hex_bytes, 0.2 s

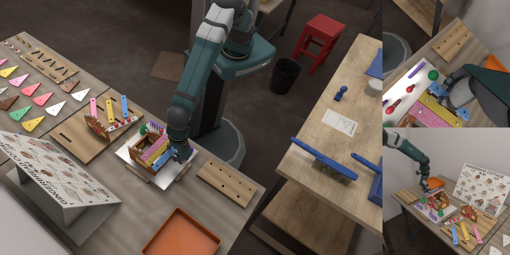R -14 822 517, -48 80 36, 63 60 -49, 18, tips 15 30 124, 21 62 125, 4 63 125. Base. Camera 941, 5 79 61, 100 -7 0

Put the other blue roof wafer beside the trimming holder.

80A7F77C9800800800F7F800800800800800800800800800800800800
